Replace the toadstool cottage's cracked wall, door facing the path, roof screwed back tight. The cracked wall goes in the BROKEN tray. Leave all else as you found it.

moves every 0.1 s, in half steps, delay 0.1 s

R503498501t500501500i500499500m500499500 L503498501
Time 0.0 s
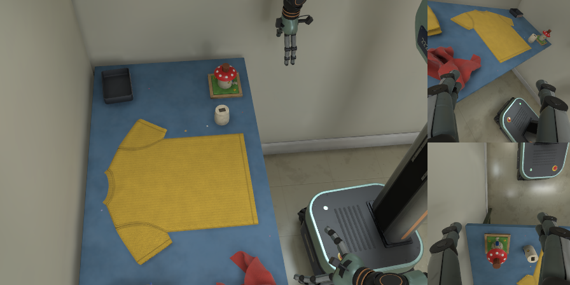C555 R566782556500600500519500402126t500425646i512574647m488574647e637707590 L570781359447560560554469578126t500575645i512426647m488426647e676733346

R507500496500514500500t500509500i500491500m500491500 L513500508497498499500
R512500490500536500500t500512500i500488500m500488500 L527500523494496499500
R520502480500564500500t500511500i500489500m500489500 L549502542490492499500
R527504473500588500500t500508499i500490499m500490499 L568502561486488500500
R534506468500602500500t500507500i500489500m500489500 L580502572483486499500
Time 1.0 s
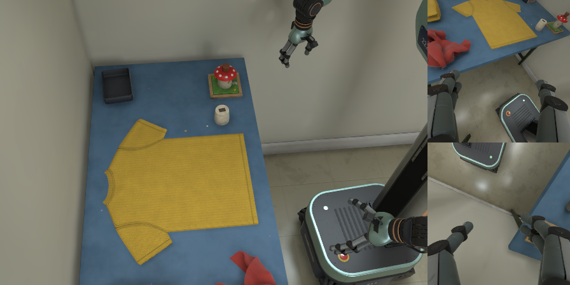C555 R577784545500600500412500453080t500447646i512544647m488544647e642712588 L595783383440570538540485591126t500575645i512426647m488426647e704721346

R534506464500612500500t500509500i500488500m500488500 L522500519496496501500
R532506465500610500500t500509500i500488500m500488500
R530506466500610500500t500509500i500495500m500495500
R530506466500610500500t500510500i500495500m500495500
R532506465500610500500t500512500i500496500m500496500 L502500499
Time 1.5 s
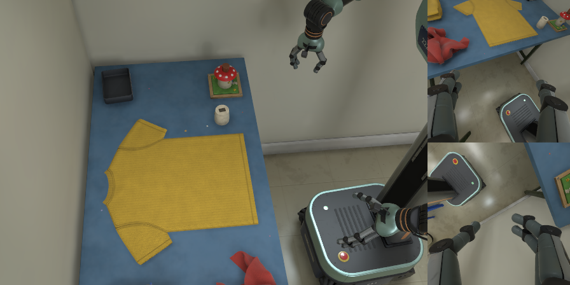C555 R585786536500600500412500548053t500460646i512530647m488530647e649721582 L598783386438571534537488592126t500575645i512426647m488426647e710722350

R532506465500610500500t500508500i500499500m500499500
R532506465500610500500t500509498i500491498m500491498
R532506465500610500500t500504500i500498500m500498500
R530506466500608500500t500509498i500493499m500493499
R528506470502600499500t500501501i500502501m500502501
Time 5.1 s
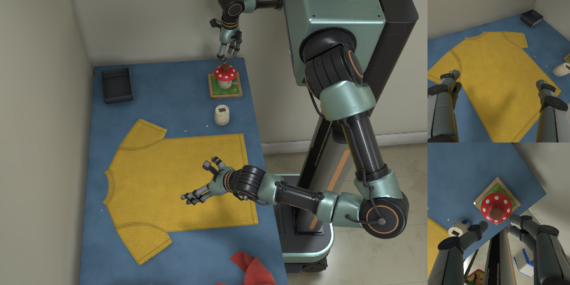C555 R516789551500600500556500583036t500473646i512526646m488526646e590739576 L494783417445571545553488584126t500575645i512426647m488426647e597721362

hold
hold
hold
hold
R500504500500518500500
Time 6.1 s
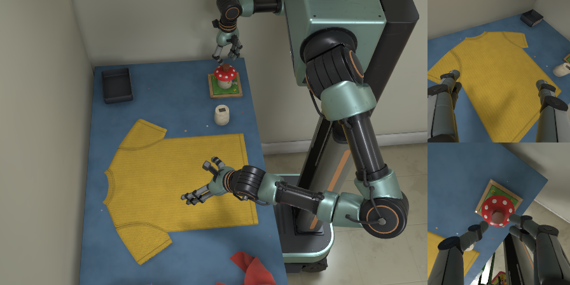C555 R513793551500600500581500559035t500474646i512525646m488525646e590742572 L493783417445571544553488584126t500575645i512426647m488426647e597721362

R500544500500510500500t500506498i500496499m500496499
R501534502t500503500i500497500m500497500
R501520502t500510500i500490500m500490500
Rt500510501i500490501m500490501
Rt500503500i500498500m500498500
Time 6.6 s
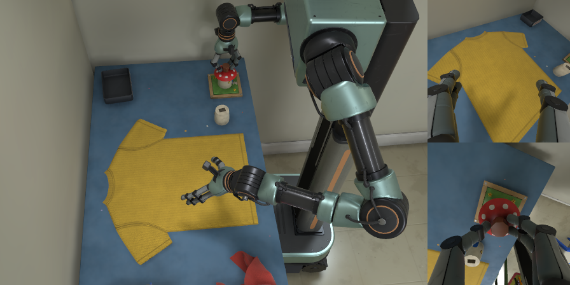C555 R513803551500600500588500548025t500479645i512521646m488521646e591744565 L493783416445571545553488584126t500575645i512426647m488426647e597721362

Rt500509496i500495498m500493497
Rt500518490i500489494m500486493
R503500501t500523488i500484493m500481492
hold
Rt500521490
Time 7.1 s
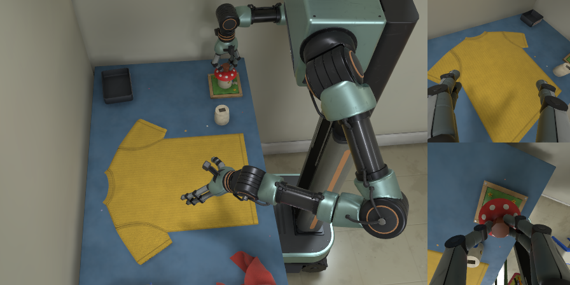C555 R513803551500600500588500548016t500484644i512515645m488517646e591744565 L493783416445571545553488584126t500575645i512426647m488426647e597721362

Rt500515493i500489496m500486495
hold
hold
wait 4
R501498502498452501500
R501498502498406501500
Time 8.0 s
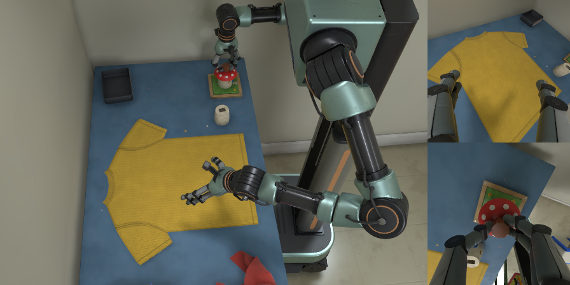C555 R513803551500600500587500549016t500484644i512515645m488517646e591744565 L493783416445571545553488584126t500575645i512426647m488426647e597721362

R501498502500382500500
R503498501500380500500
R503498501498380501500
R503498501498378501500t500516493
R501498502500378500500t500517493m500486495
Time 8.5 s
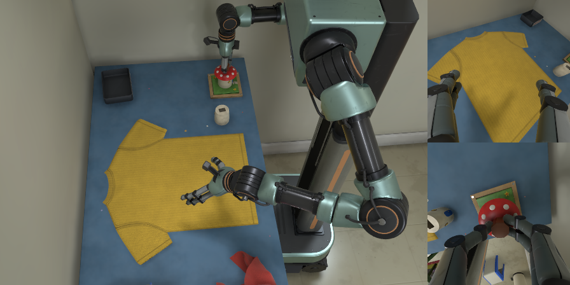C555 R513803551500600500503500600016t500484644i512515645m488517646e591744566 L493783416445571545553488584126t500575645i512426647m488426647e597721362

R501498502500380500500t500518492i500488496m500485495
R498498501498380501500t500517493i500489496
R498498501498378501500t500520491i500487495m500483493
R498500501500380500500t500523489i500484494m500481492
R500500500500380500500
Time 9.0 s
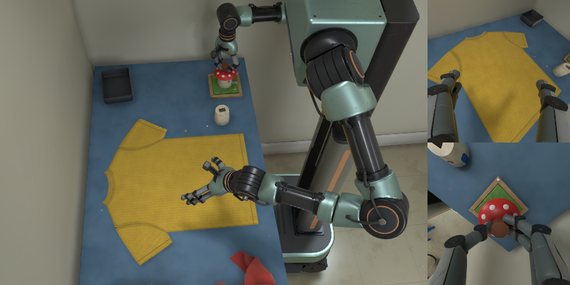C555 R513803551500600500414500551015t500484645i512515645m488517646e591744566 L494783416445571545553488584126t500575645i512426647m488426647e597721362

R498498501500382500500
R499498503500378500500i500485494
R499498503500380500500
R501500502500378500500
R500498500500380500500
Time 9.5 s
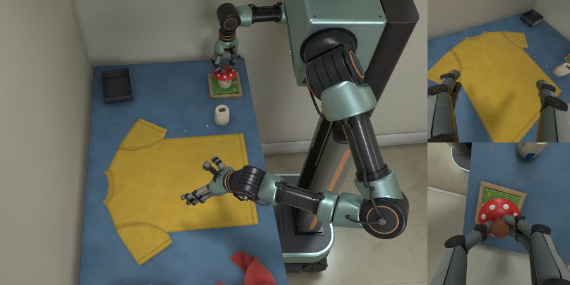C555 R513803551500600500413500451015t500484644i512515645m488517646e591744566 L494783416445571545553488584126t500575645i512426647m488426647e597721362

R500498500500378500500t500521490i500487495m500483493
R500498500500380500500t500519492i500488496m500484494
R500498500500380500500t500517493i500490497m500486495
R500498500500380500500t500520491i500488495m500484494
R499498498500380500500t500522489i500485494m500482492
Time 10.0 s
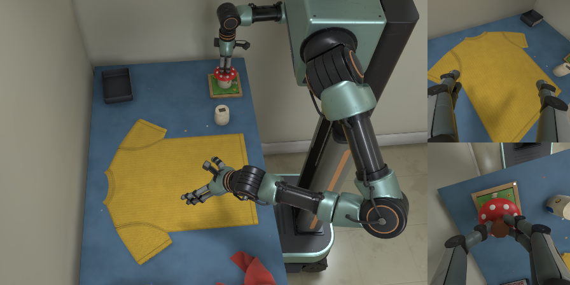C555 R513803551500600500501500400016t500484645i512515646m488517646e591743566 L494783417445571545553488584126t500575645i512426647m488426647e597721362

R499498498500382500500t500521490i500486495m500482493
R500498500500378500500t500522489i500485494
R500498500501380502500t500523489i500484494m500480492
R501498502501378502500t500519492i500488496m500484494
R503498501500382500500t500515493i500490496m500487495
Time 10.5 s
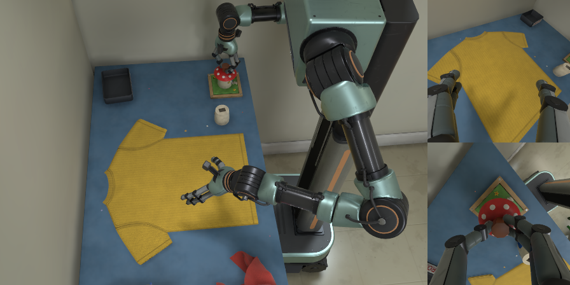C555 R513803551500600500587500451015t500484645i512515646m488517646e591744566 L493783417445571545553488584126t500575645i512426647m488426647e597721362

R503498501500414500500t500507497i500495498m500494498
R502496499500456500500t500500499i500501500m500501500
R502496499501488502500t500499500i500502500m500502500
Rt500498500i500503500m500503500
Rt500497500i500503500m500504500
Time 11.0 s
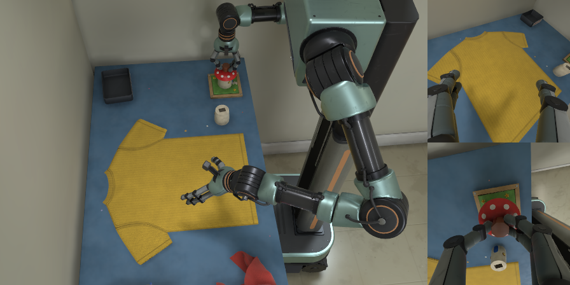C555 R513803551500600500600500499020t500481645i512517646m488519646e591744566 L493783417445571545553488584126t500575645i512426647m488426647e597721362

Ri500503500
R501498502500502500500m500501500
R501500502500534500500t500499499
R500500500500578500500
R500500500500608500500
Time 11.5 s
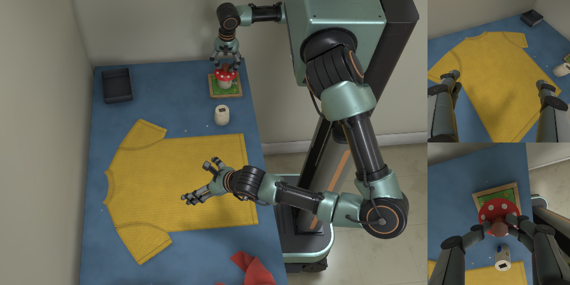C555 R513803551500600500599500483026t500478645i512520646m488522646e591744566 L493783416445571545553488584126t500575645i512426647m488426647e597721362

R500498500500616500500t500499500i500502500m500501500
R501498502500618500500t500499501
R503498501500616500500t500499501
R503500501500618500500t500499501
R500500500500618500500i500501500
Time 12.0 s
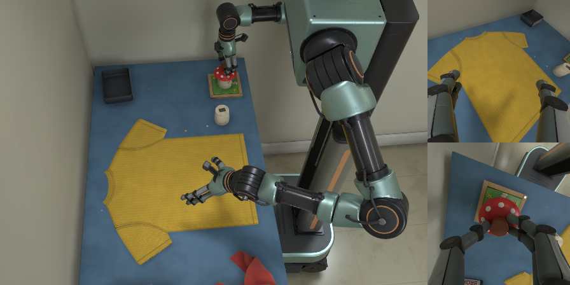C555 R513803551500600500538500408029t500477645i512522646m488522646e591744566 L493783416445571545553488584126t500575645i512426647m488426647e597721362

R500500500500620500500
R500498500500618500500
R501498502500616500500
R501498502500618500500
R501500502500620500500
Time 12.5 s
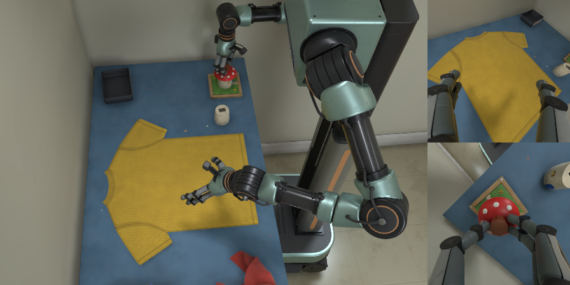C555 R513803551500600500440500420029t500476645i512523646m488522646e591744566 L493783416445571545553488584126t500575645i512426647m488426647e597721362

R500500500500620500500
R500500500500618500500
R502498499500620500500
R503498501501620502500
R501498502501618502500
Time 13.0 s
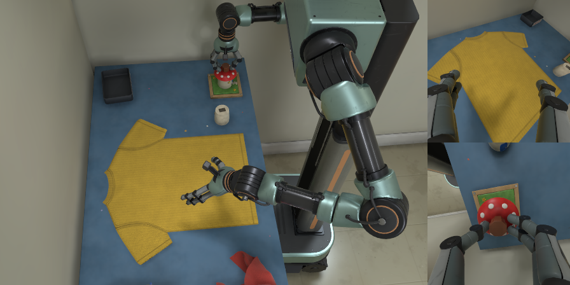C555 R513803551500600500401500512029t500476645i512523646m488523646e591744566 L493783416445571545553488584126t500575645i512426647m488426647e597721362

R501500502500616500500
R500500500500618500500
R500500500500616500500
R500498500500616500500
R501498502500620500500
